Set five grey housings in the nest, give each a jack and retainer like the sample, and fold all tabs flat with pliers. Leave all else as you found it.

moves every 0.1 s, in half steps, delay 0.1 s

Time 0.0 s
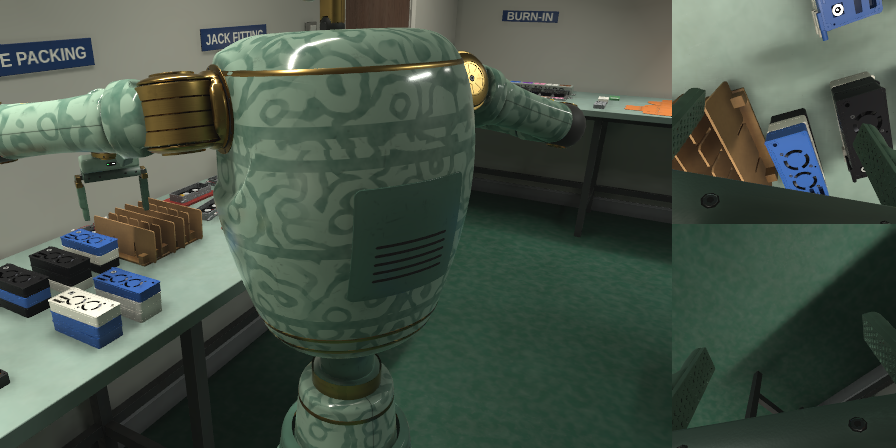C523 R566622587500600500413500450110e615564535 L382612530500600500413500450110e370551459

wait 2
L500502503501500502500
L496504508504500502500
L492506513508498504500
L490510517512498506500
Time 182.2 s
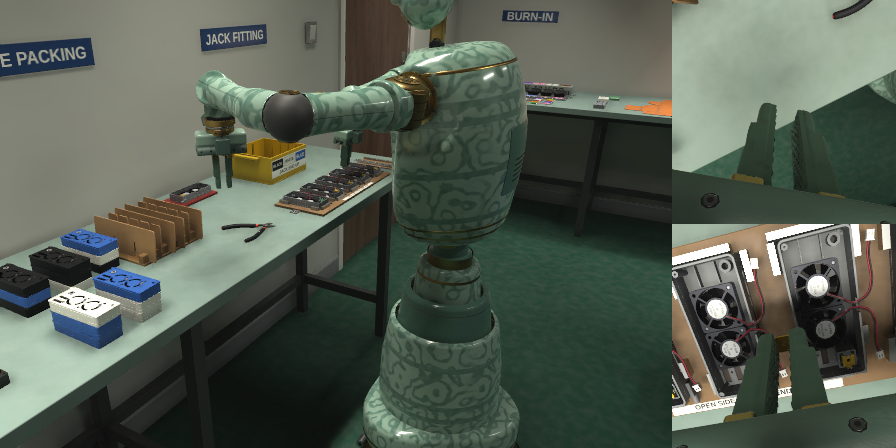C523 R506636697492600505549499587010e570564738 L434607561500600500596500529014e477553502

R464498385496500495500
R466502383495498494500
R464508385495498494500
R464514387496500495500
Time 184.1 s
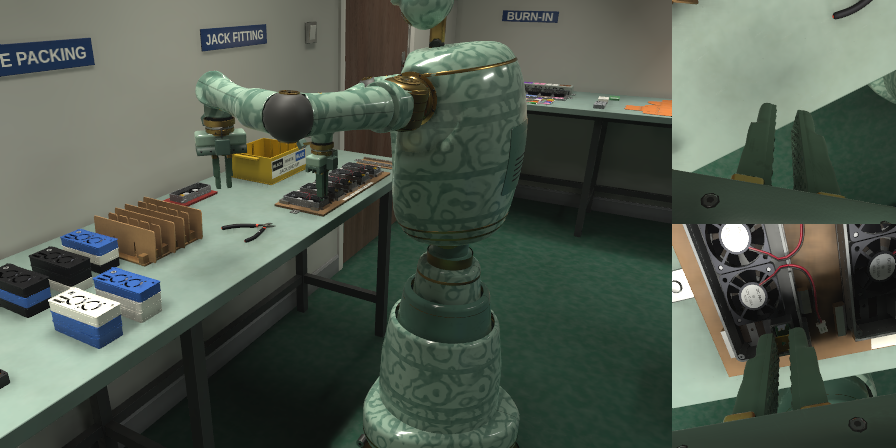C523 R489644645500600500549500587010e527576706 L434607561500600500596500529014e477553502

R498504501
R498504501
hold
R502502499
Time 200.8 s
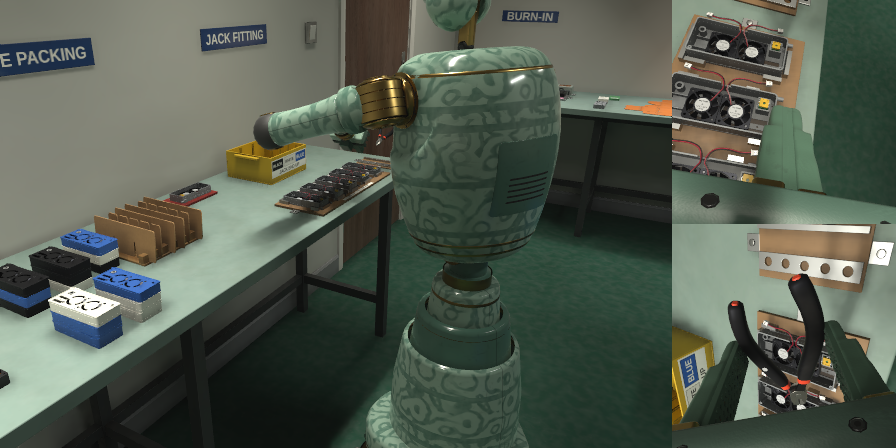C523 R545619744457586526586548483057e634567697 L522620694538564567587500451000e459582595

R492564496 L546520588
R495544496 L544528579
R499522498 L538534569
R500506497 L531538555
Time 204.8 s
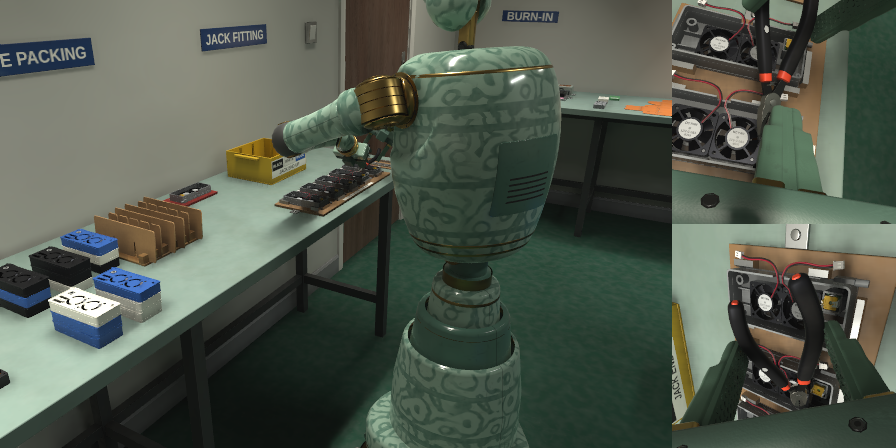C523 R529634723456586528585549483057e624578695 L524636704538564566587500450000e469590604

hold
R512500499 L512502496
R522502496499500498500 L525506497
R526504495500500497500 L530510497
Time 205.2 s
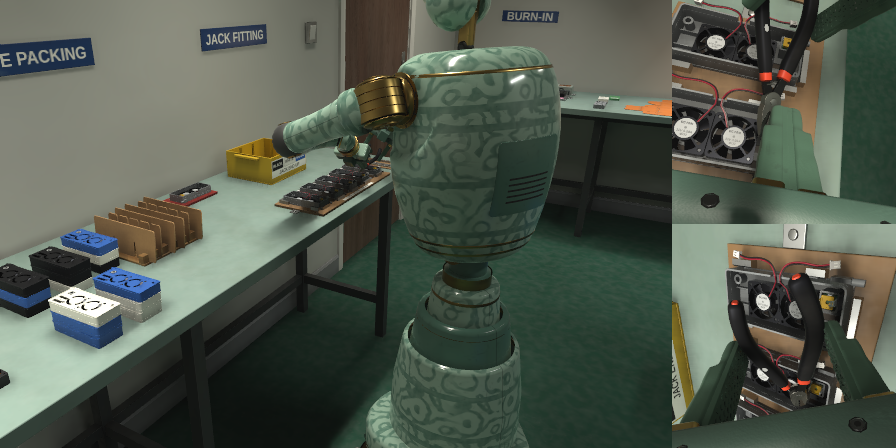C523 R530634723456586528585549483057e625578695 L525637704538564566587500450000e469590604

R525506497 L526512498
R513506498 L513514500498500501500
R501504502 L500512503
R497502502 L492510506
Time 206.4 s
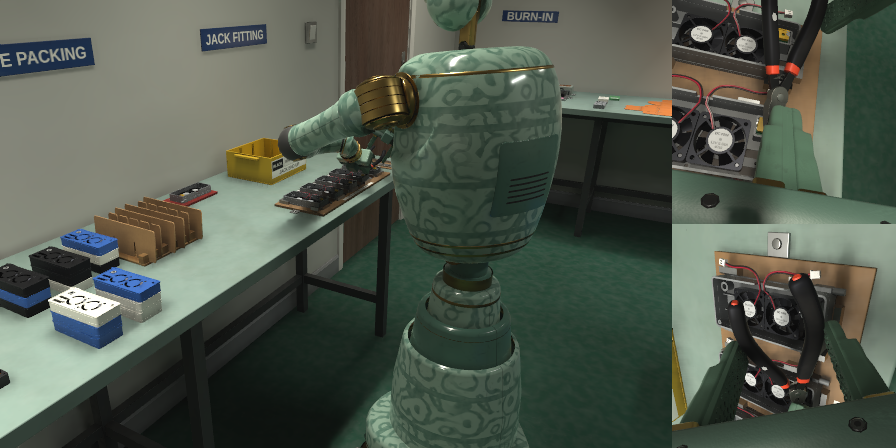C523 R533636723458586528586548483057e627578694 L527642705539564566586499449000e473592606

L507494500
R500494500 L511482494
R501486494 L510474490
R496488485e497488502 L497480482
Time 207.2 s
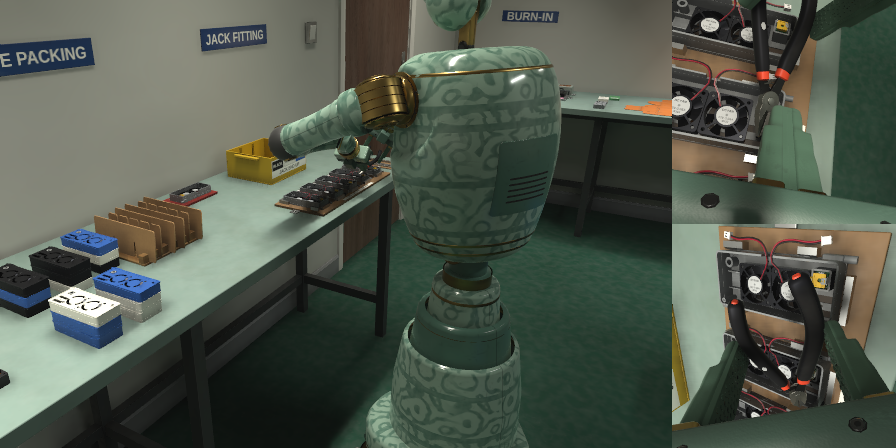C523 R528634716457586528586548483056e624577695 L523637698538565566587500450000e467591601

R451496434 L450494433
R463496450 L462496449
R476498468 L473498467e478486467
R489498486 L488498484
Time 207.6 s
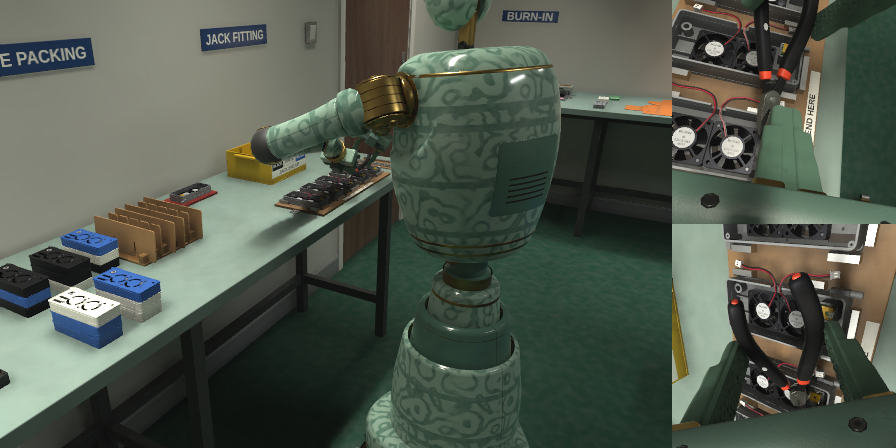C523 R519634704458586528586548483056e615578693 L513636685538565566587499450000e458589587

R498498494
hold
hold
R510500497 L512502499
R521502495 L523506498
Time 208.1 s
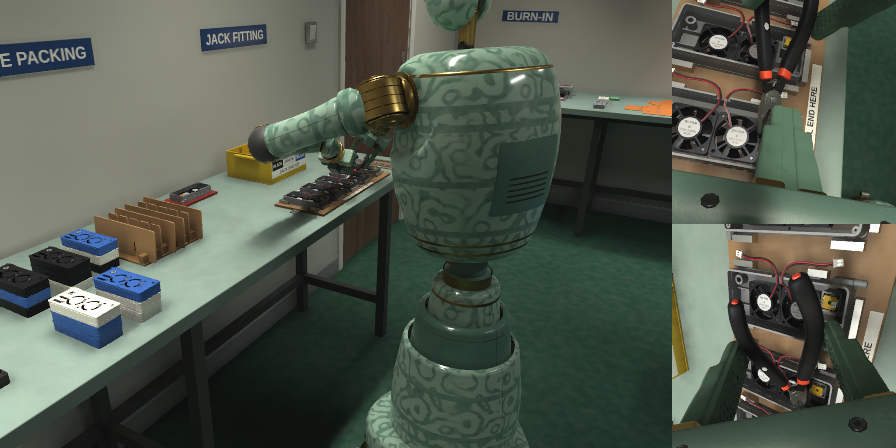C523 R518634703457586528586548483056e613578693 L512636684538565566587499450000e457588585

R525504494 L530512497
R524508495502500499500 L529514499
R513508498 L516514501
R503506500 L500512503
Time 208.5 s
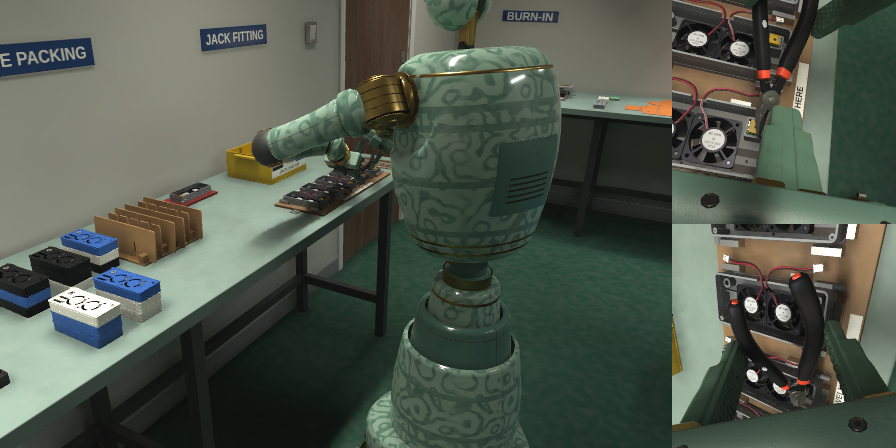C523 R522635702458586528586548483056e618579694 L518639684538565566587499450000e459591587

R497502502 L492512506
R497500502 L490512507
L492510506
R498498501 L489510506500500500500
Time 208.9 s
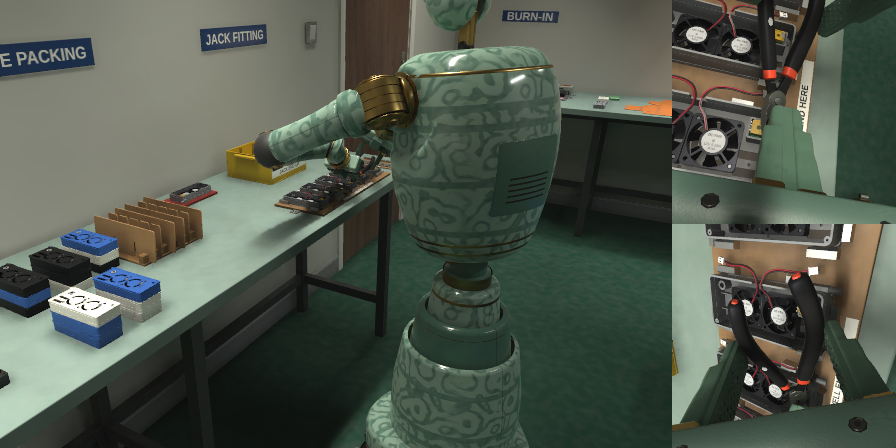C523 R522636702458586528586548483056e617579694 L517641685539565566587499450000e460592587

R497500502 L488512507
R495500504 L486512508
R495502504 L486512508
R495502504
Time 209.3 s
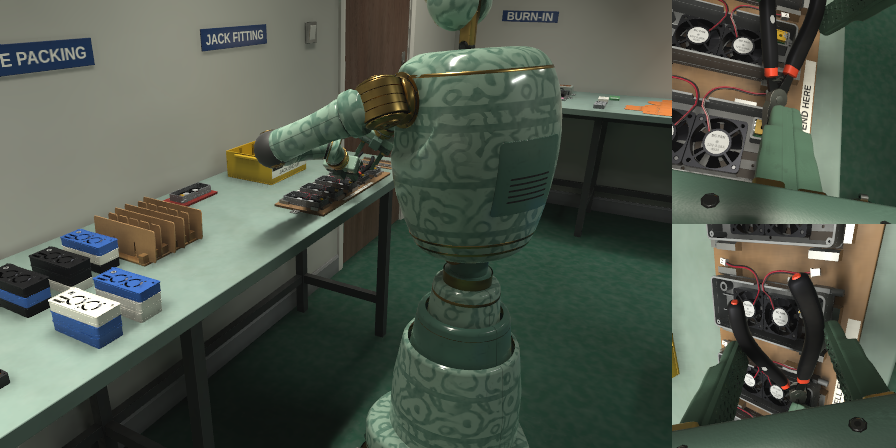C523 R522636703458586529586548483057e617579693 L516642685540564566586499449000e460592587

L497502502
R498500501 L503494498
R502494499 L508482494
R502488493 L510474490
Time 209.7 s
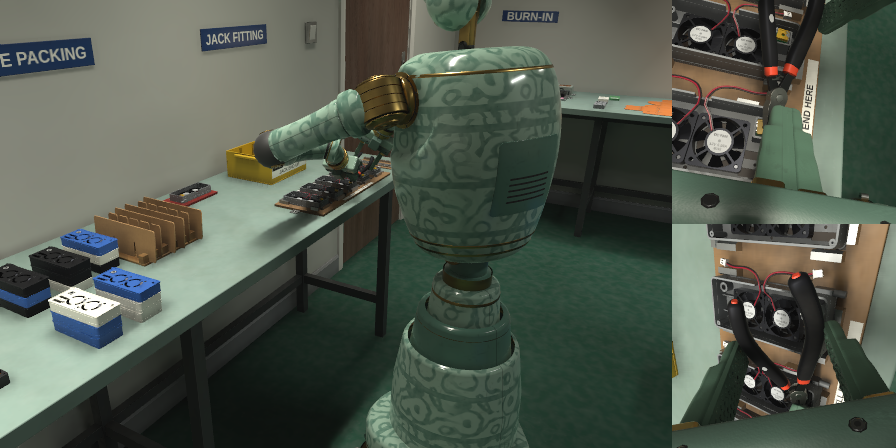C523 R521636703458586528587547484056e617579693 L516642685539565565586499450000e459592587

R495488484 L499480481
R484494475 L484490472
R466498458e464496495 L464494455
R456496443e448496491 L452494441e468474437
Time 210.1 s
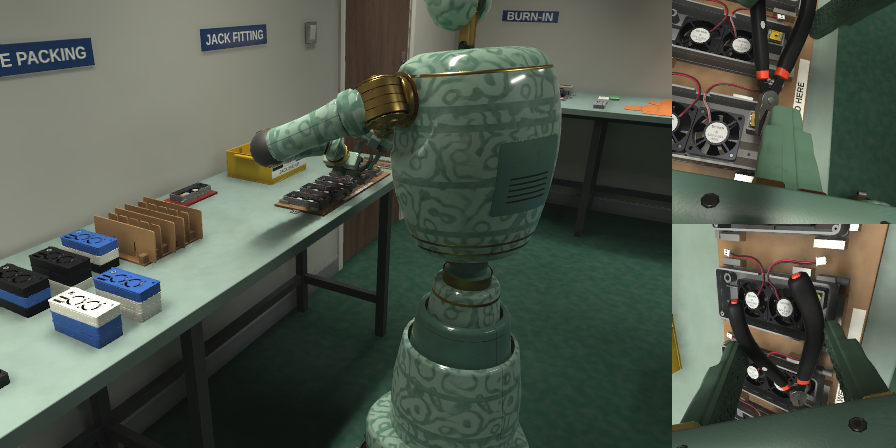C523 R520634700458586528586548483056e615579693 L515638682538565566587499450000e457590584

R450494433e440492487 L447494432e468470429
R452496436e438482486 L450494435e473470430
R463498450e450482487 L460496450e483476443
R476496468e468484491 L475498466e490482463
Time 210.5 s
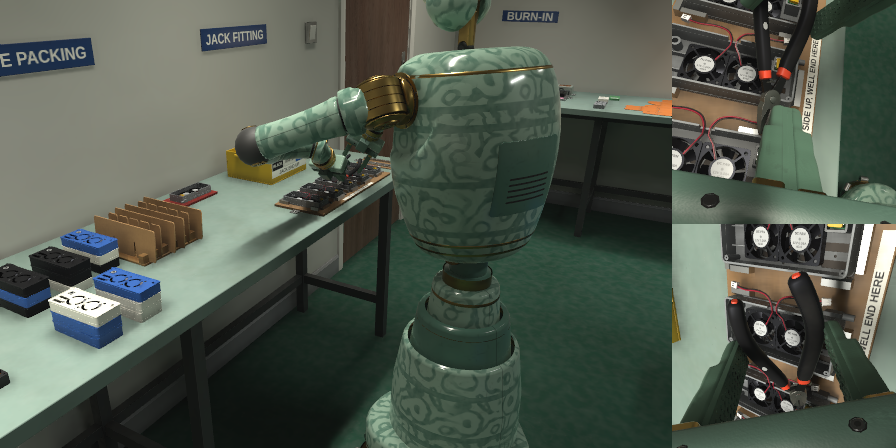C523 R510634687458586529586548483056e602577691 L504637668538565566587499450000e451584569

R490498483e485490496 L490500483
Re494494499 L496498495
L500498500501500502500
hold
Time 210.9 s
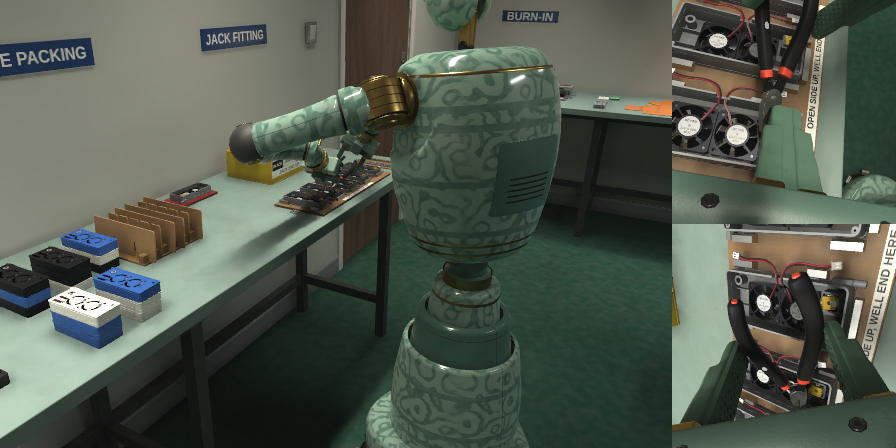C523 R506634683458586529586548483056e598574690 L501637664539565566587499450000e449582564

hold
R510500497 L513502500
R522500496501500502500 L524506499499500498500
R526504495 L532510499
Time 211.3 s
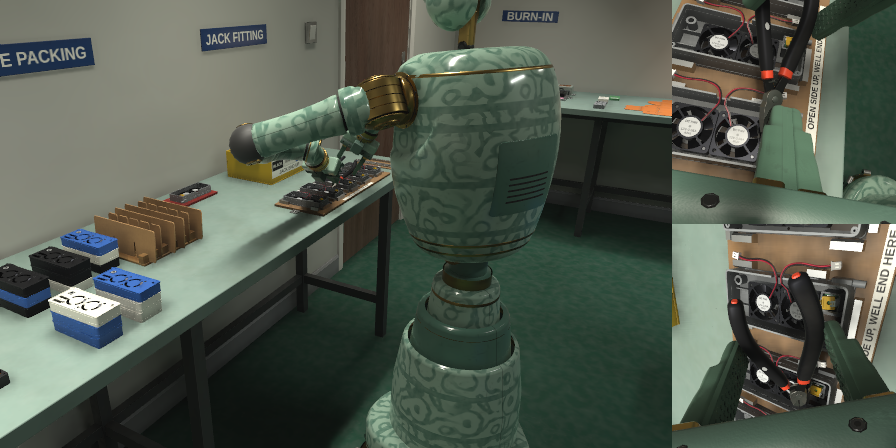C523 R507634683458586529586548483056e598574690 L502637664538565566587500450000e450583565

R524506495500500503500 L529514499
R513508498 L514514502
R500506500 L499512506
R497504502 L493512508
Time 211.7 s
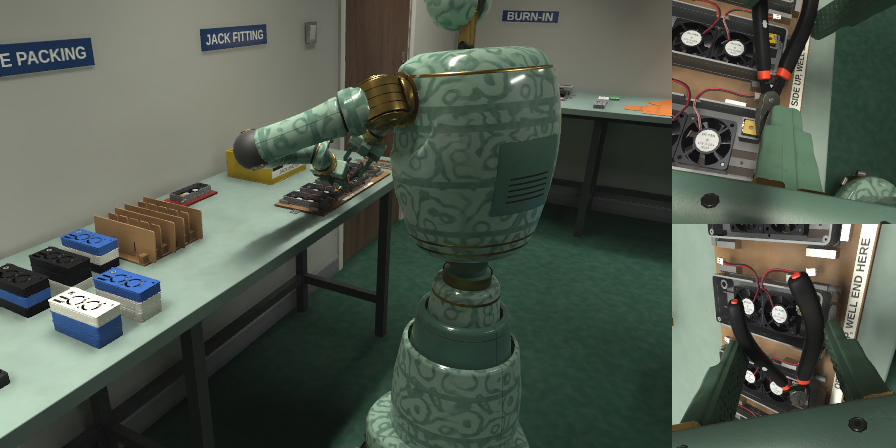C523 R511635682456585529585549483056e603575691 L507640664539565566587499450000e451586566

R498500501 L492510506
R500498500 L494508505
R498498501 L489510506
R497498502 L488510507
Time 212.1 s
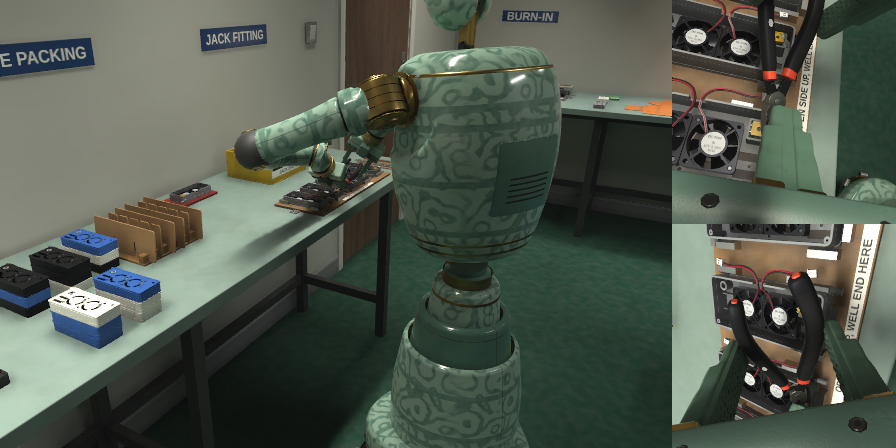C523 R511636682456585529585549483056e602576691 L506641665539564566586499450000e451587567

R495500504500498500500 L488512507498498501500
R495502504 L488514507
R498500501500500500500 L500500503500500500510
L503498500500500500505
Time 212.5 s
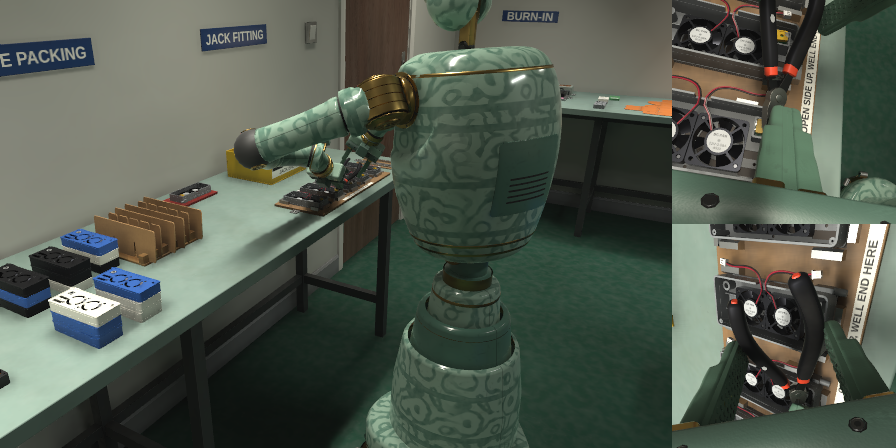C523 R510636683456585529585549484056e602576691 L505642666540564566586498450000e451586567

hold
hold
hold
R502498499 L500496500
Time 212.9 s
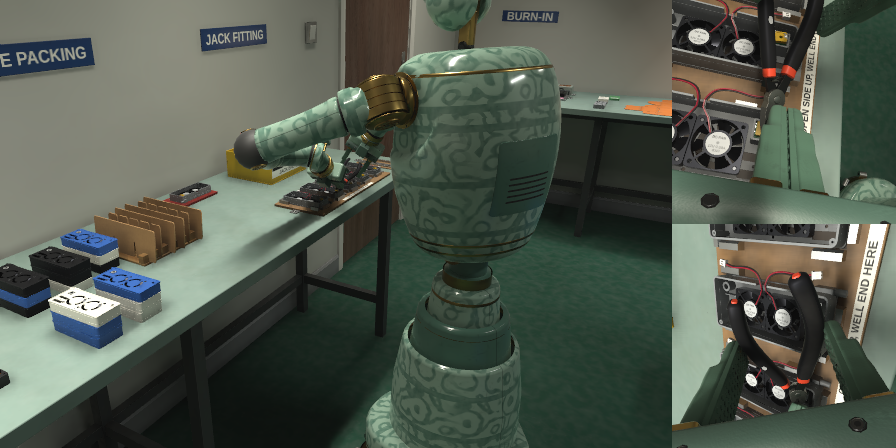C523 R510636683456585529585549484056e602576691 L505641666540564566586498449000e451586567

R502496499 L500494500
R502494499 L500488500
R500490497 L499484498
R493488490 L494482489
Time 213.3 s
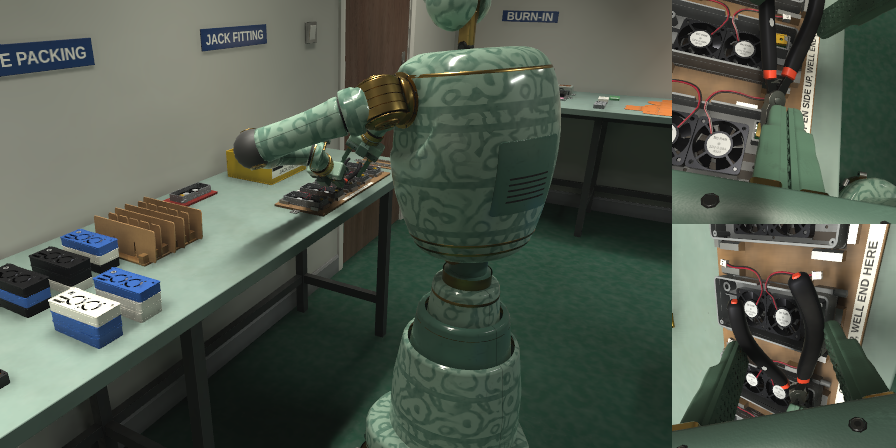C523 R510635683456585529585549484056e602575691 L505640666540564566586498450000e451586567

R485488479 L485482476
R471490457e458478487 L471486454
R459490438e435460479 L460488435
R455490429e429464471 L454488425500498500500
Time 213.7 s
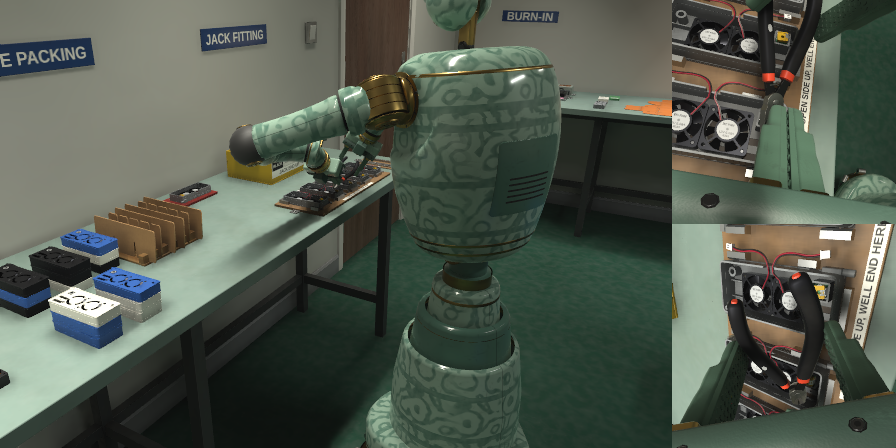C523 R507633678456585529585549484056e597573690 L501637661540564566586498450000e449582561

R455490429e429470465 L454488425500498503500
R465490446500500500500e445472469 L466490441
R477494465e463482477 L479494461
R488496484 L490498483
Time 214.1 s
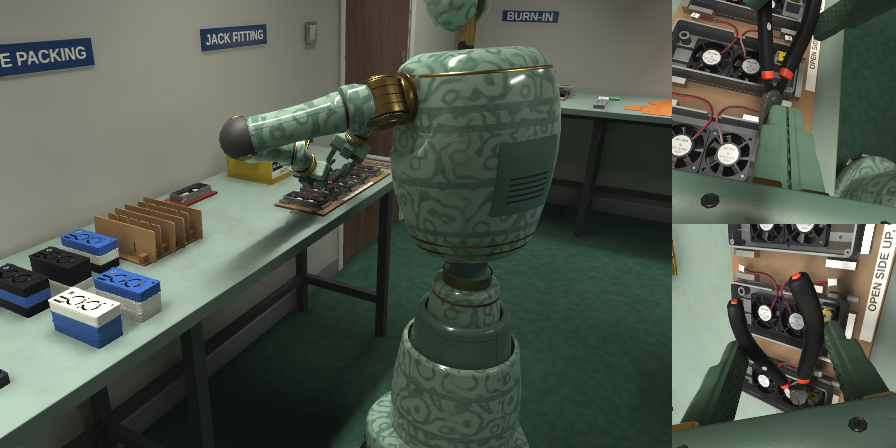C523 R497631664457585529586549484056e583566683 L492635646538565566587499451000e448574545

hold
hold
R502498499
hold
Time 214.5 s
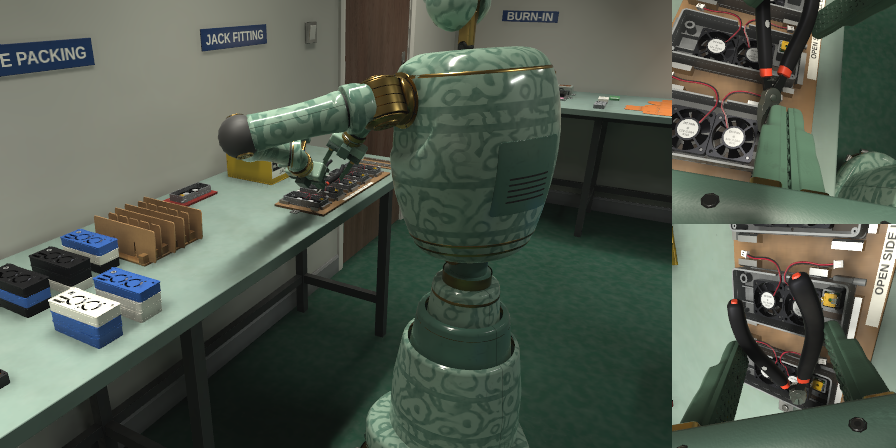C523 R496631662456585529585549484056e581565682 L490634644538565566587499451000e448573543

hold
R509504498 L510506500
R518512497497500500500 L523514501
R522518499496498498500 L528520501
R519518499 L524522502499500498500
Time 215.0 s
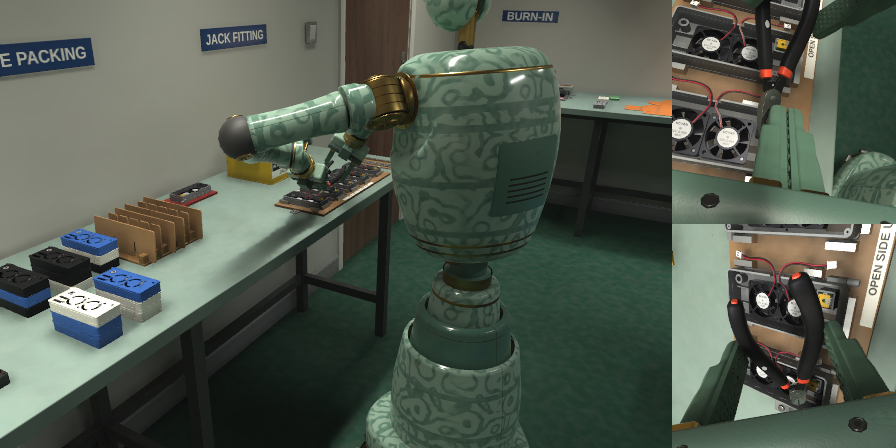C523 R497632662456585528586549483056e582566682 L492636644538565566587499451000e448574544

R510514500 L511520502
R500508500 L499514506
R497504502 L493512508
L492510506
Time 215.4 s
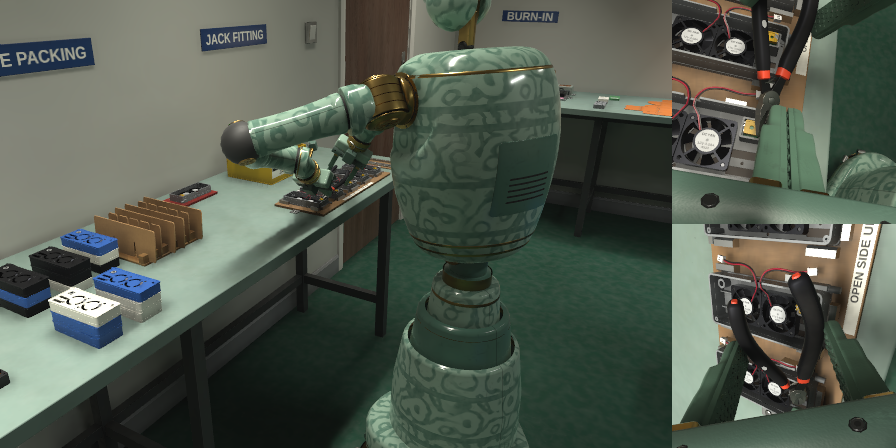C523 R500635662457586527586548484056e583568683 L495640644539565566587498451000e448577546

R500498503 L492508506
L490508507
R498500504 L488510507
R496500505 L488510507
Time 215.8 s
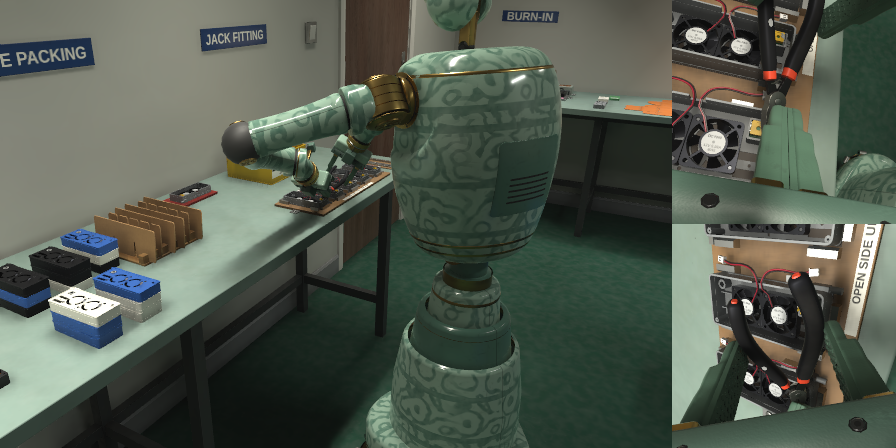C523 R499636662457586527586548484056e583568683 L494641645539564566587498450000e448577547

R495502506
R495502504
L498502504
R497498500 L504494499
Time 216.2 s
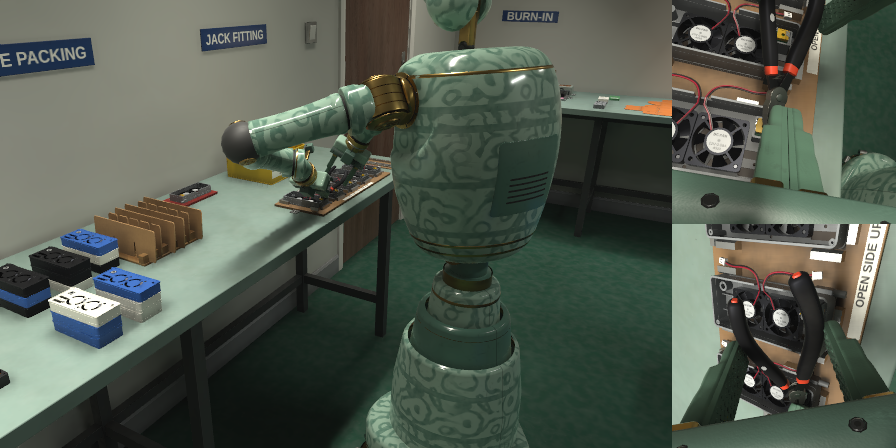C523 R499636663457586527586548484056e583568683 L493642646540564565587498450000e448577547

R500492497 L508482494
R504488495 L508474491
R502488499 L501476492
R495492504 L490482493
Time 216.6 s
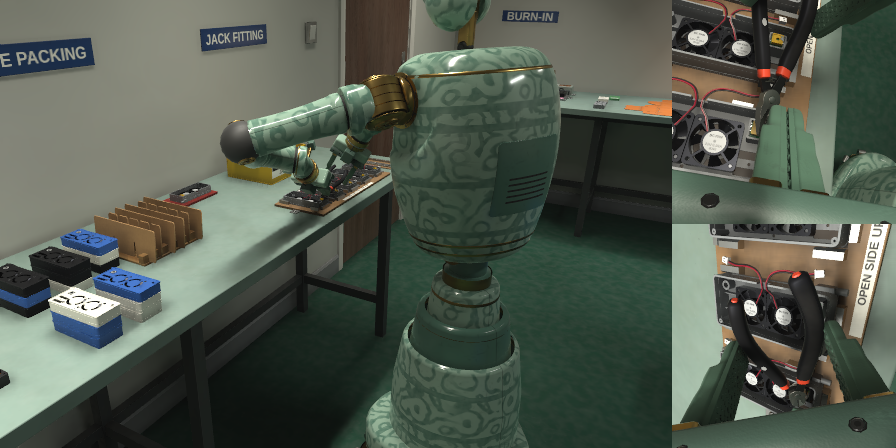C523 R499635663457586527586548484056e583568683 L494639645539565565587498450000e448576546

R490496507 L481480491
R489496508 L476478491
R489494506 L478480491
R492496506 L485484494
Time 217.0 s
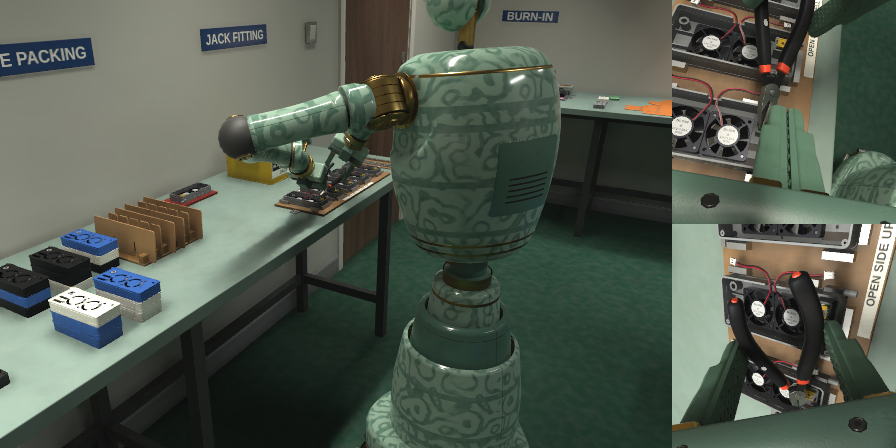C523 R497634664457586527586548484056e583567683 L491635643539565566587498451000e448573543

L492490496
R500498500498500501500
hold
hold
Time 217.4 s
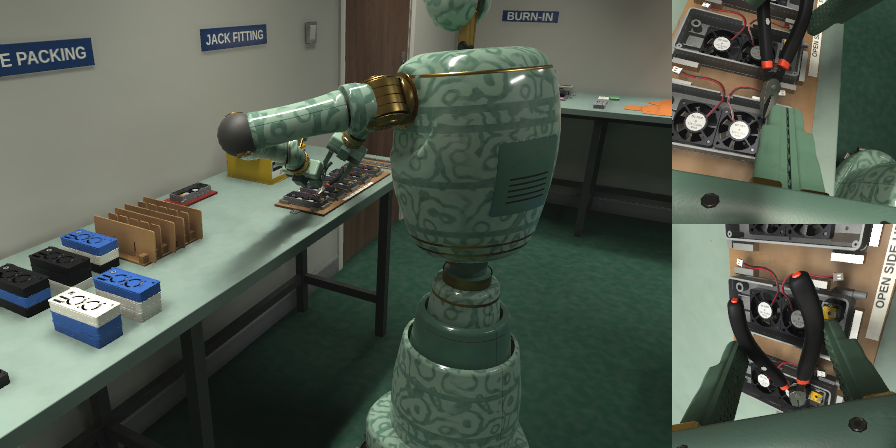C523 R496633665457586527586548484056e582567682 L489633642539565566587498450000e448571541

hold
hold
L502500499
L502502499
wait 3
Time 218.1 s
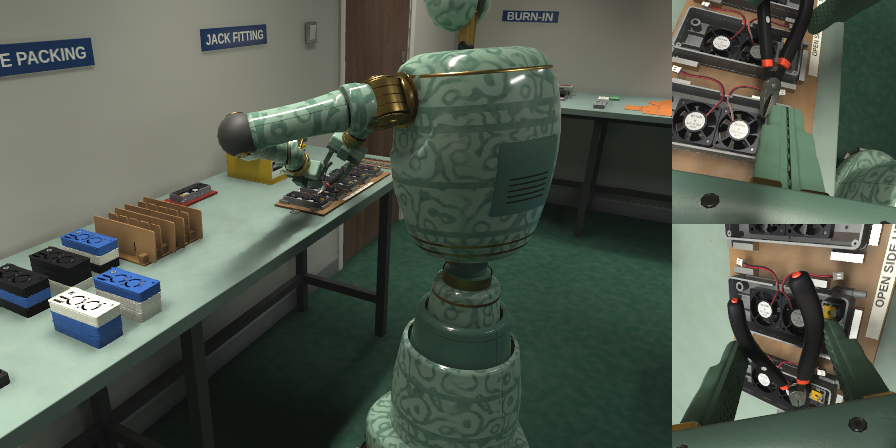C523 R496633665457586527586548483056e582567683 L489633642539565566587498450000e448571541

R516492501499504496500 L516492505500506500500
R536482505497510492500 L537484510500512500500e495498521
R567472510494518485500 L565474517500520500500e493500538
R594466513490526480500 L588466524500528500500
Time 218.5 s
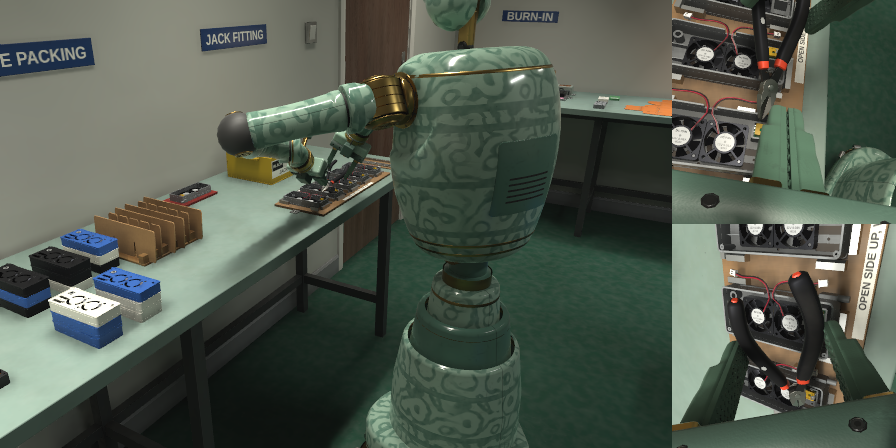C523 R501631666461588527587545478056e584565684 L494631643543565563584498445000e448571543

R611464515488530477500 L603466528500536500500
R616466516485532474500 L607470530500538500500
R621470515483534473500 L610474531502538499500
R622472514481534474500e566466526 L611478529502538499500
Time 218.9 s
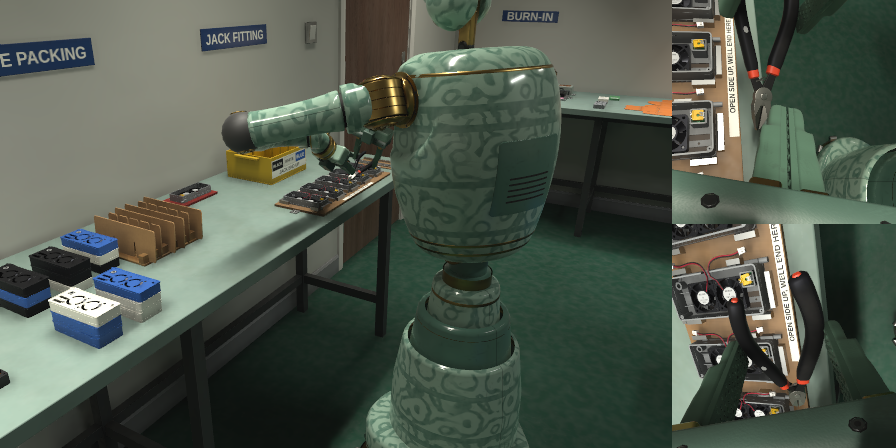C523 R524624669483595524586527455056e594557690 L516624649558565550566498425000e447574558

R621476512482534476500 L611480529500536500500
R623478511479534475500 L609480529500536500500e529504613
R623480511478534477500 L607486527500538500500e537504610
R621478512476532478500 L599494526502534499500e544508599
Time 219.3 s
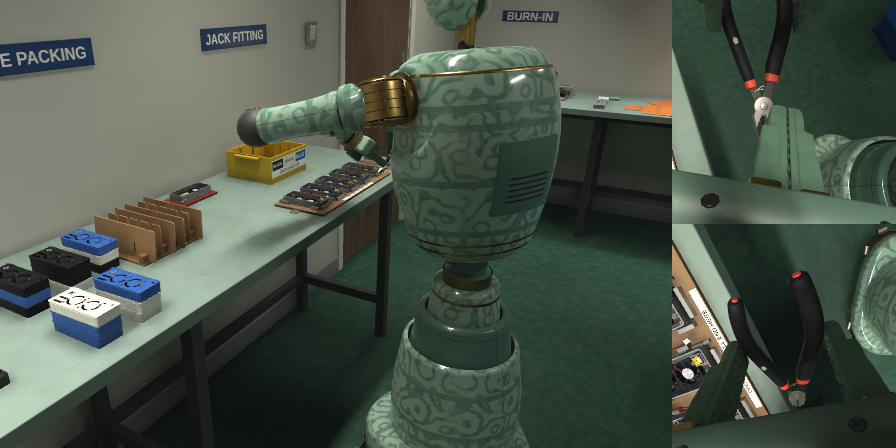C523 R550619671504599512574505433056e610552695 L539620655569565532543498410000e451577581

R619478509476532481500 L576498518502526499500
R619478506474534482500 L550500510500518500500
R619478506474534482500 L524498505
R619480509472532483500
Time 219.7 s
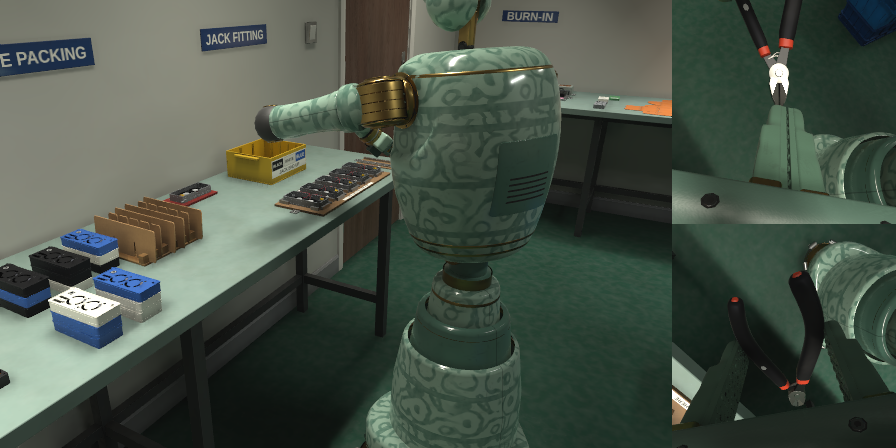C523 R576614674518598491555483418056e633551697 L554620659574565519526498404000e460578598

R618484507472532486500
R615490507470532487500
R610496508470530490500 L502500499
R605500507471530491500
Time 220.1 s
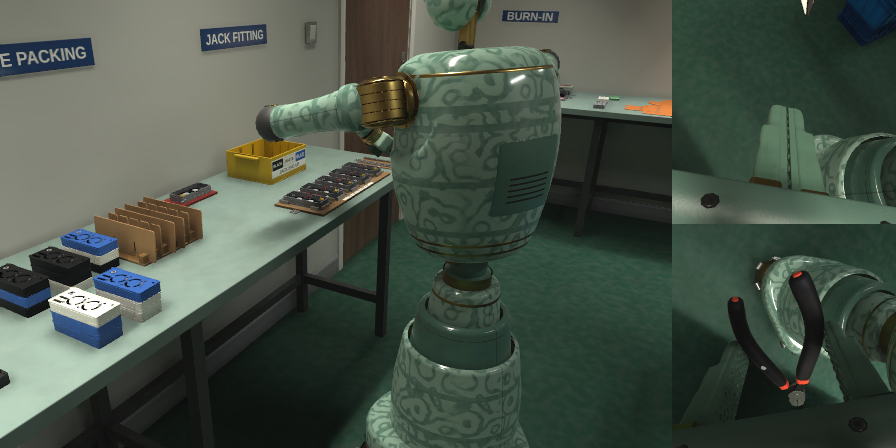C523 R600611675521592466533461414056e658552691 L554620659574565519527498404000e460578599

R582502506478524494500
R555502504486514495500
R527500503492506496500
hold
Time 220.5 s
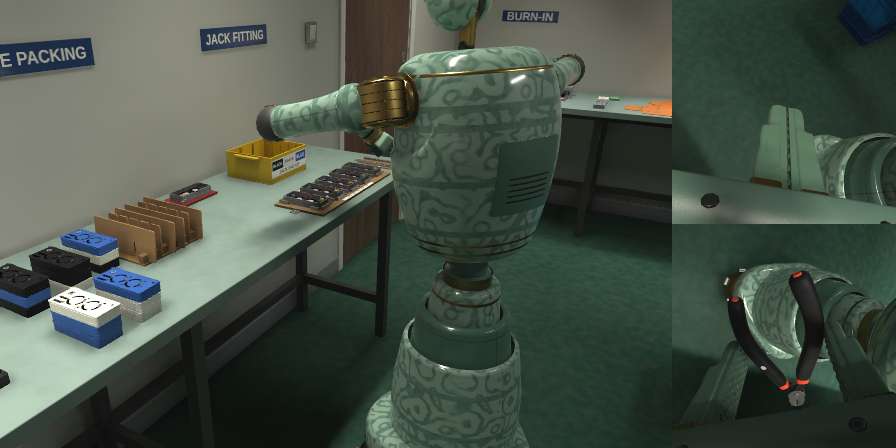C523 R616612677518585451518448417056e674555682 L554620659574565519527498404000e460578599

hold
hold
hold
B502497505
B505492514
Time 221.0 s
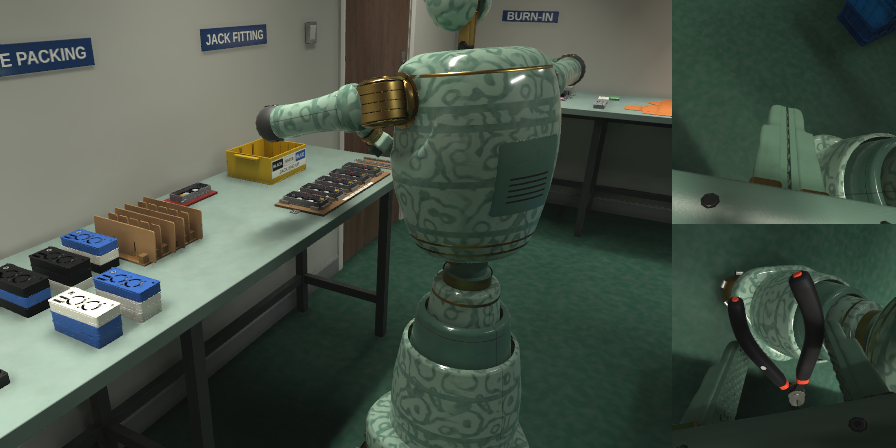C523 R616612677519584450518447417056e674555682 L554620659574565519527498404000e460578599

B509486524
B513480533
B517475542
B520471550
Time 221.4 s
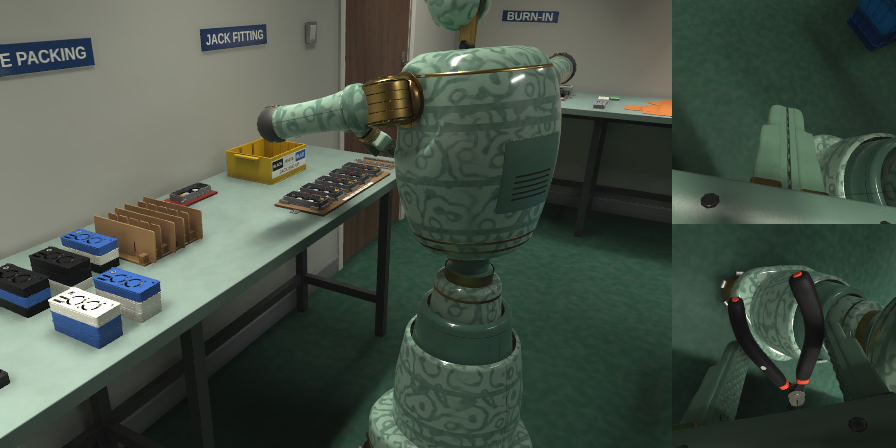C523 R612612684522585451523447418056e670555693 L551620662572565524533499406000e461578597

B523467557
B526464563
B528461567
B529459570
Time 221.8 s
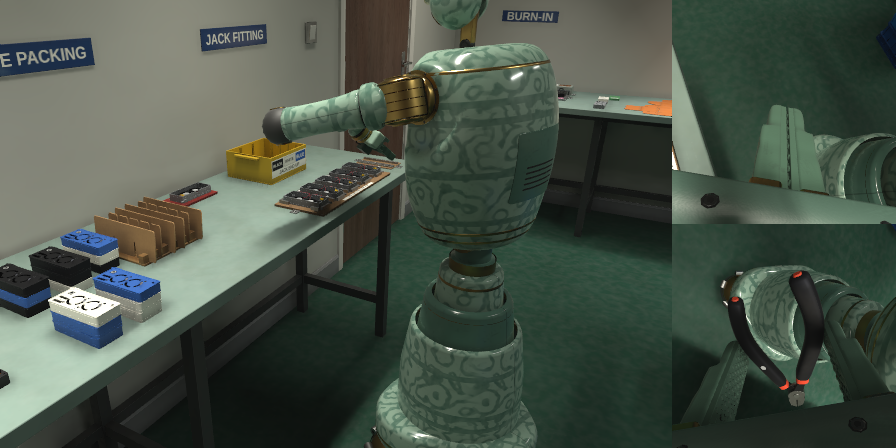C523 R600612703530584456536447423056e655555721 L543620671567565536548498412000e466578592

B530458572
B530459572
B530459572
R500498497 B529460570
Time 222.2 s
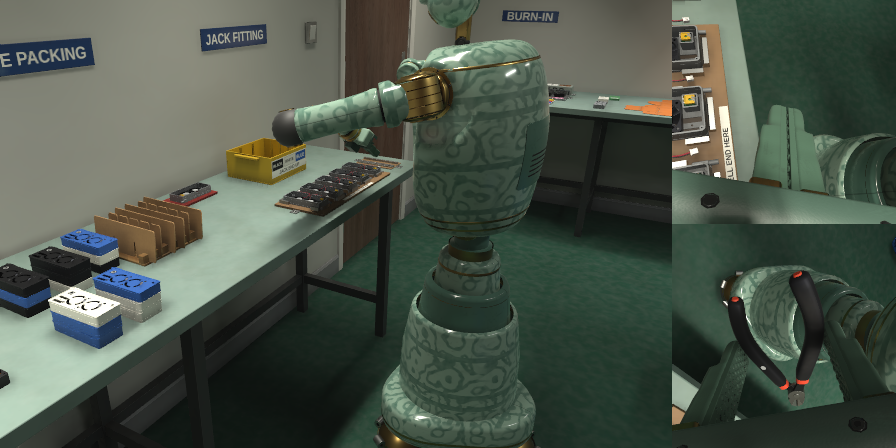C523 R579612724539584463552447433056e630555753 L531620681558565549566498425000e472578586

B527462567
B525465562
B522468554
B520471549
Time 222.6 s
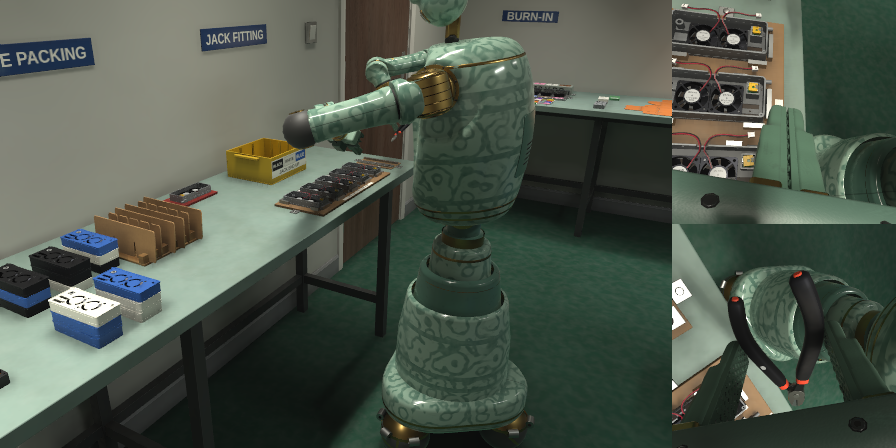C523 R557612739545584471564447445056e600555777 L518620687547565560579498439000e479578582

B516477540
B512482531
B508487522
B505492513
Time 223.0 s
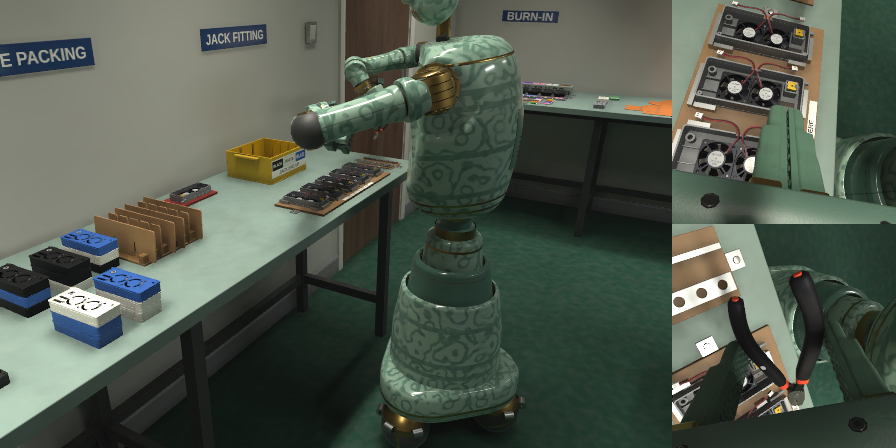C523 R541612745549584477570447453056e579555789 L509620689539565565586498450000e484578581

hold
hold
hold
hold
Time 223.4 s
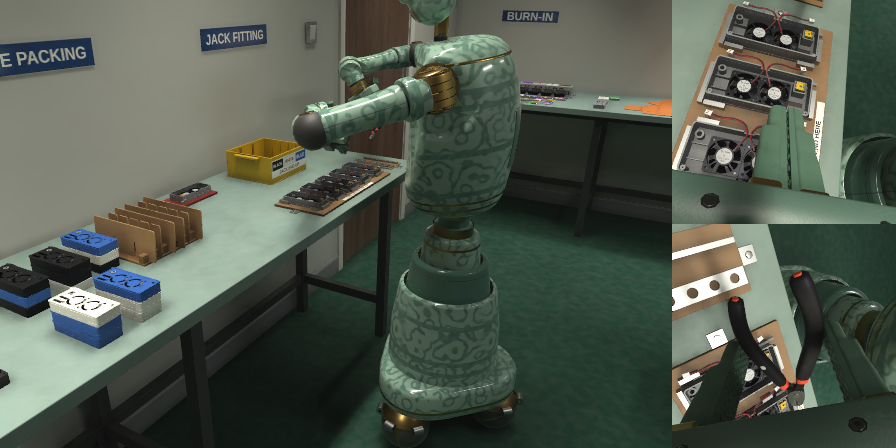C523 R538612746549584478572447455056e576555791 L508620689538565566588498452000e485578581

hold
R502512499 L509498516
R505528496 L518498534
R506550495500502500500 L531502559
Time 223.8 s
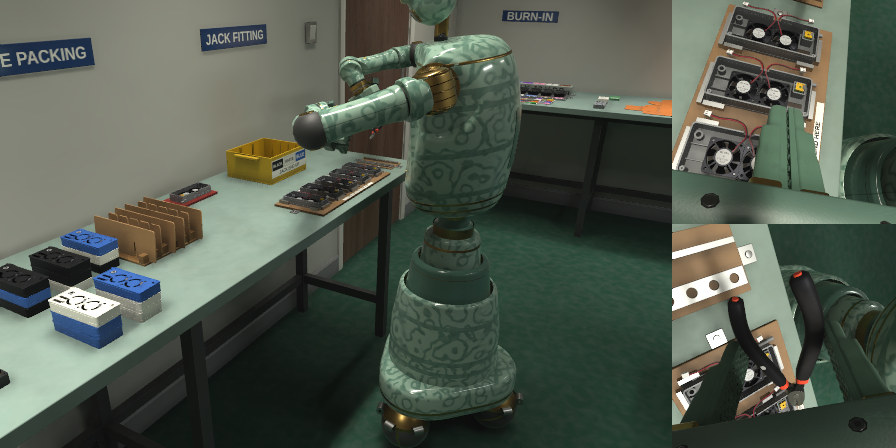C523 R539613746549584478571447455056e576555791 L508620690538565566587498452000e485578582

R506568495 L541506579501500502500
R506572495500502503500 L548514591
R504562495500502503500 L548520591
R502542496 L544528582503500500500
